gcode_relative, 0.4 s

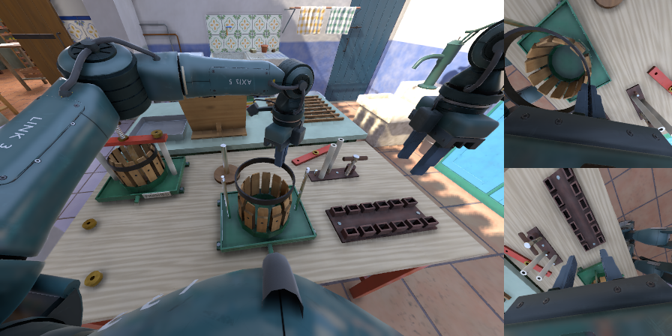R 431 -303 270, 0 -1 -100, -100 1 0, 44. L 475 -23 204, -1 1 -100, 86 -50 -1, 3. Base. Head 7 43. Camera 112 10 509, 73 9 -68, 12 -99 0

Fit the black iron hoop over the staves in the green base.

T2 G91 G1 X1.4 Y0.2 Z-8.5 A0.0 B0.0 C0.0 S0.3
